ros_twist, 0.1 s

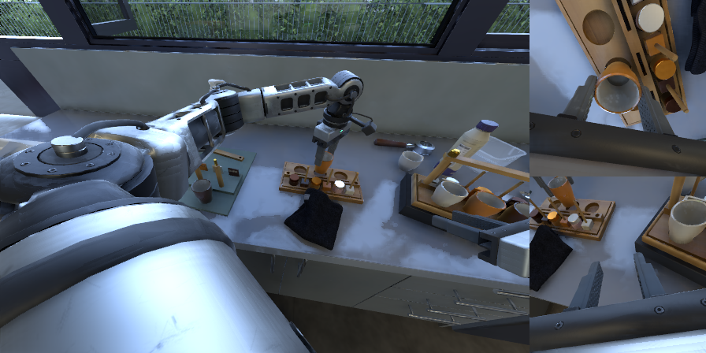R 502 -53 124, 40 71 -58, 87 -49 0, 41. L 531 256 85, 1 0 -100, -100 3 -1, 52. Base. Head 48 45. Camera 95 60 439, 48 52 -71, 74 -67 0

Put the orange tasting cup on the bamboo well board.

right_twist: {linear: {x: 0.000, y: 0.000, z: 0.000}, angular: {x: 0.00, y: 0.00, z: 0.00}}
right_gripper: {position: 0.041}
left_twist: {linear: {x: 0.000, y: -0.001, z: -0.025}, angular: {x: 0.00, y: 0.00, z: 0.00}}
left_gripper: {position: 0.041}
cmd_vel: {linear: {x: 0.000, y: 0.000}, angular: {z: 0.00}}
head: {pan: 0.00, tilt: 0.00}
